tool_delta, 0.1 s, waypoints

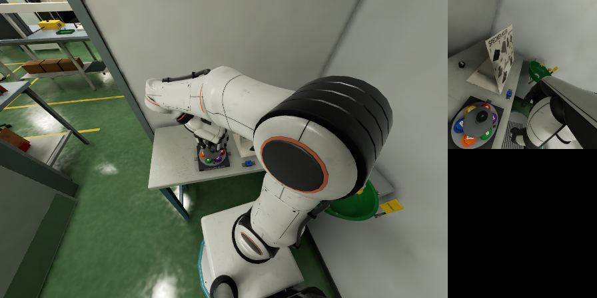R -47 507 409, -1 100 1, 100 1 0, 38, tips 21 25 176, 21 107 178, 9 62 105, -14 57 94, -30 55 85. Base. Head -16 52. Camera 717, 0 79 61, 100 0 0

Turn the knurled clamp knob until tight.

R490501493499498500499i500500500m500499499r500500500l500500499 B500499499 E501500
